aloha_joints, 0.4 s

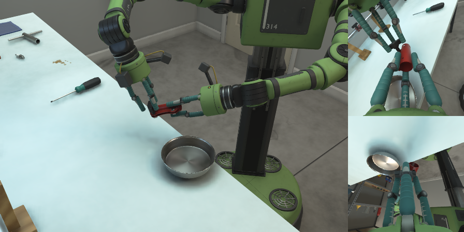R joints -53 116 44 78 -51 79 -132, 485 -391 138, 2 36 -93, -71 -65 -27, 38. L joints 74 -11 -88 54 134 -32 114, 472 -327 122, -8 -94 -34, -100 8 0, 27. Torso joints 752. Camera 1285 -219 712, -79 -10 -60, -13 99 0
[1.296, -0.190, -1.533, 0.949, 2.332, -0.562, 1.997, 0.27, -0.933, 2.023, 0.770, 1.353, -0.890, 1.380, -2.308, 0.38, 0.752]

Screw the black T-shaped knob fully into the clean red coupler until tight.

[1.296, -0.188, -1.532, 0.952, 2.332, -0.560, 1.996, 0.00, -0.930, 2.023, 0.767, 1.355, -0.888, 1.379, -2.291, 0.00, 0.752]
